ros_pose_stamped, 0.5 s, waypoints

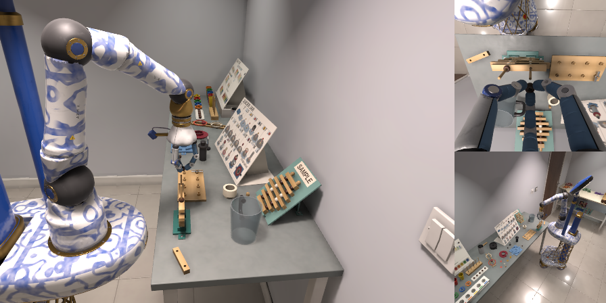R 340 185 209, 0 -1 -100, 49 87 -1, 12, tips 0 -15 146, 12 7 145, -12 7 146. Base. Camera 340 -676 701, 15 88 -45, 99 -14 5
pose: {position: {x: 0.3401, y: 0.1847, z: 0.2093}, orientation: {x: 0.252, y: 0.968, z: -0.004, w: 0.001}}
gripper: {position: 0.0123}
thumb: {thumb_x: 0.0000, thumb_y: -0.0146, thumb_z: 0.1459}
index: {index_x: 0.0121, index_y: 0.0069, index_z: 0.1455}
middle: {middle_x: -0.0120, middle_y: 0.0071, middle_z: 0.1460}
base: {forward: 0.0000, left: 0.0000, turn_left: 0.000}

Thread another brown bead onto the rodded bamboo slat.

pose: {position: {x: 0.3357, y: 0.1856, z: 0.1895}, orientation: {x: 0.252, y: 0.968, z: -0.004, w: 0.001}}
gripper: {position: 0.0000}
thumb: {thumb_x: 0.0000, thumb_y: -0.0075, thumb_z: 0.1426}
index: {index_x: 0.0033, index_y: 0.0020, index_z: 0.1406}
middle: {middle_x: -0.0021, middle_y: 0.0007, middle_z: 0.1407}
base: {forward: -0.0002, left: -0.0001, turn_left: 0.000}
